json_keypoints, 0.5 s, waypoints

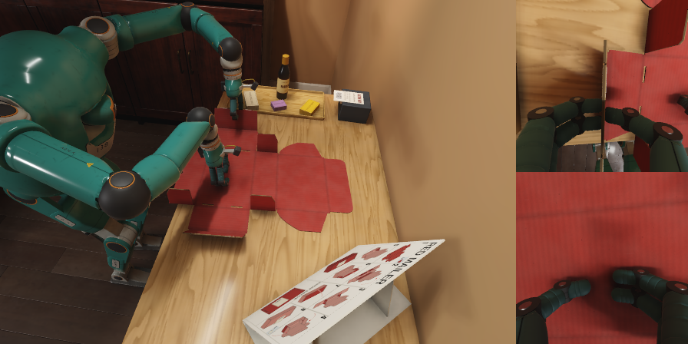R 520 -51 785, 22 4 -97, -1 -100 -4, 24, tips 0 -22 130, 12 20 131, -12 18 129. L 529 180 848, 9 -19 -98, -2 -98 19, 0, tips 0 10 129, 12 -5 130, -12 -5 129. Base. Camera 660 -677 1499, -4 68 -73, 100 8 3
{"right": {"points": [493.7, -55.5, 901.6, 520.4, -28.5, 785.7, 520.0, -72.7, 783.7], "thumb": [0.0, -22.0, 129.7], "index": [11.5, 20.4, 130.8], "middle": [-11.5, 18.3, 129.1]}, "left": {"points": [518.0, 202.6, 965.5, 528.3, 170.3, 850.0, 528.7, 190.0, 846.3], "thumb": [0.0, 10.0, 129.3], "index": [11.5, -5.4, 129.8], "middle": [-11.5, -4.8, 129.5]}, "base": [0.0, 0.0, 0.000]}

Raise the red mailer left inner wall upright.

{"right": {"points": [493.3, -56.0, 895.7, 520.1, -26.8, 779.9, 519.7, -74.0, 777.6], "index": [11.5, 20.6, 130.7], "middle": [-11.5, 24.2, 135.3]}, "left": {"points": [516.5, 115.0, 1009.5, 528.3, 120.8, 889.8, 528.6, 141.2, 892.6], "thumb": [0.0, -2.9, 120.3], "index": [11.5, 5.0, 123.9], "middle": [-11.5, 3.9, 123.6]}, "base": [-0.1, 0.0, 0.000]}
